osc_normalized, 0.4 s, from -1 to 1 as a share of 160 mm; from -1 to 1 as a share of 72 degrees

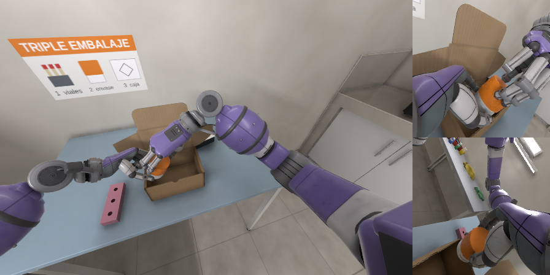R 426 33 198, 22 43 -88, -54 80 26, 51, tips 14 13 124, 24 78 125, 7 80 126, -10 43 56. L 439 62 154, -30 -74 -60, -92 40 -3, 30, tips 15 -17 124, 13 -80 125, 6 -45 63, -10 -43 56. Base. Camera 140 -25 530, 71 -22 -67, -29 -96 0

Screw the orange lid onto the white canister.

[0.000, 0.000, -0.002, 0.131, 0.269, -0.546, 0.25, 0.001, -0.015, 0.006, -0.001, 0.006, 0.000, 0.002, 0.006, 0.000, 0.000, 0.000, 0.000, 0.000, 0.000, 0.000, 0.000, 0.000, 0.000, 0.69, 0.000, 0.000, 0.000, 0.000, 0.000, 0.000, 0.000, 0.000, 0.000, 0.000, 0.000, 0.000, 0.000, 0.000, 0.000]
